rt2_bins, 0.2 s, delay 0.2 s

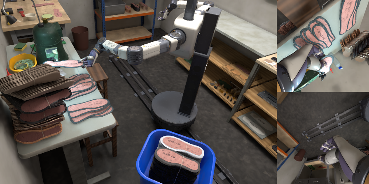R 459 -561 883, 92 -24 -31, -30 7 -95, 21, tips 15 29 124, 21 65 126, 5 65 126, -12 65 121, -28 68 109. L 581 614 907, 45 88 12, 9 -18 98, 0, tips 13 -37 124, 21 -54 125, 4 -51 124, -12 -48 121, -27 -50 109. Base. Camera -237 1547 1706, 29 -70 -65, -90 -43 6

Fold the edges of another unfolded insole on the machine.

0 128 128 128 128 128 128 198 128 128 128 128 128 128 128 128 128 128 128 128 128 128 128 119 135 128 128 128 115 254 129 128 128 128 128 128 128 128 128 128 128 128 128 128 128 128 128 128
